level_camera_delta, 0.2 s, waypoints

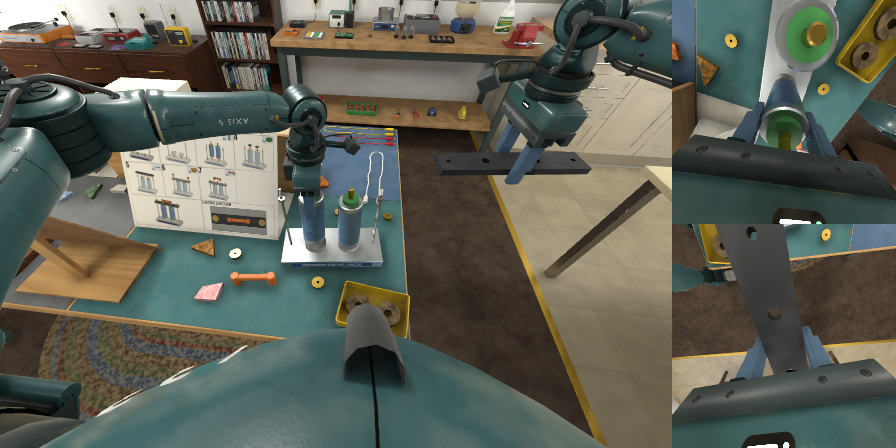R 293 275 372, 1 100 0, -1 0 100, 47. L -54 404 411, -1 100 0, 1 0 -100, 54. Base. Head 6 49. Camera 1379, 0 75 66, 100 0 0

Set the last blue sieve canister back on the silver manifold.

R500499500500500500488 L502504500500500500489 B500500500
